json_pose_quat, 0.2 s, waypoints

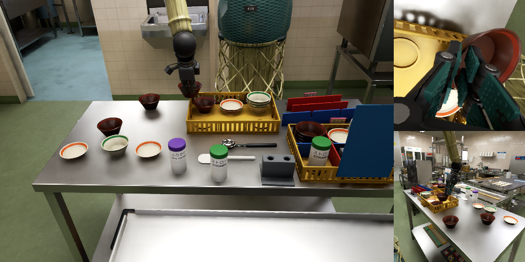R 668 -204 151, -36 -7 -93, -92 -15 37, 8. Base. Camera 1756 103 697, -80 -21 -56, -22 97 -4
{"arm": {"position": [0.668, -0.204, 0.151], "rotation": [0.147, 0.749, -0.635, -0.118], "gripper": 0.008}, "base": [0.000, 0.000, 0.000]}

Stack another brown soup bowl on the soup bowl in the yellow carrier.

{"arm": {"position": [0.645, -0.162, 0.139], "rotation": [0.141, 0.750, -0.635, -0.117], "gripper": 0.000}}
